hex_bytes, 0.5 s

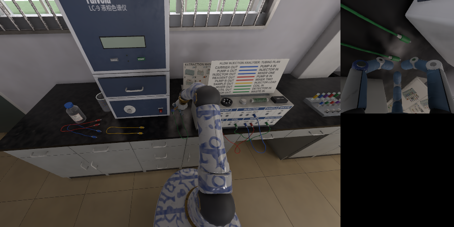R 78 704 705, -7 91 40, -16 -41 90, 20, tips 0 -18 132, 16 9 133, -16 9 133. Base. Head -5 47. Camera 748, 0 73 68, 100 0 0

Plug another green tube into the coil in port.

800800800800800800E3380098E770800800800800800800800800800800800
